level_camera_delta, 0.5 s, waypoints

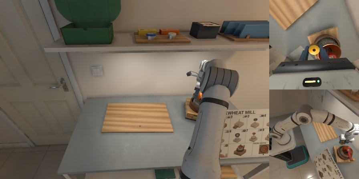R 436 560 666, 0 100 -1, 50 1 87, 36. Base. Camera 784, 0 61 79, 100 0 0

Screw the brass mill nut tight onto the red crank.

R554475517500475499464 B500500500
